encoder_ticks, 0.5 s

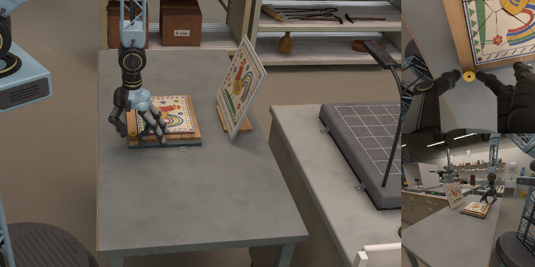R joints 24 40 0 141 9 -1 15, 413 -157 55, 0 0 -100, 68 -74 0, 33, tips 0 -29 176, 30 105 172, 0 28 178, -30 105 171. Torso joints 600. Base. Camera -352 -1253 1013, 57 58 -58, 75 -66 7
2319,2504,2049,3655,2145,2033,2219,33,0,-29,176,30,105,172,0,28,178,-30,105,171,600,0,0,2048

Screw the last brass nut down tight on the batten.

2319,2504,2048,3655,2144,2034,2219,30,0,-26,176,30,124,156,0,25,178,-30,125,157,600,0,0,2048
